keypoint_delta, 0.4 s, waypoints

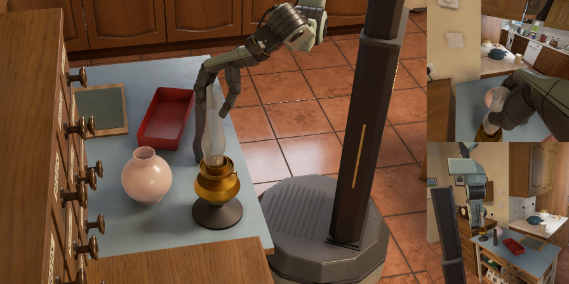R -12 796 1133, -22 90 -37, -86 0 52, 32, tips 19 28 149, 27 78 149, 5 80 150, -16 73 145. Base. Camera 1964, -1 62 78, 100 1 0

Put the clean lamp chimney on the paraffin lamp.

R504503497490504513515504498t500511498i500493498m500494498r500500500 B500500500
